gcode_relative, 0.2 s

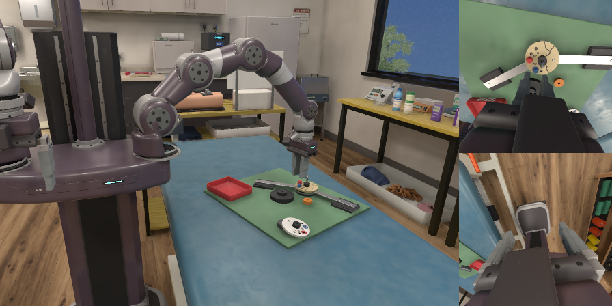R 341 -75 277, 0 0 -100, 0 -100 0, 94. L 22 671 85, 0 0 -100, 96 27 0, 23. Base. Camera 943 119 518, -90 29 -33, 30 95 1

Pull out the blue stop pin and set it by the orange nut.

T2 G91 G1 X-0.1 Y0.8 Z-22.9 A0.4 B-0.2 C0.6 S23.0
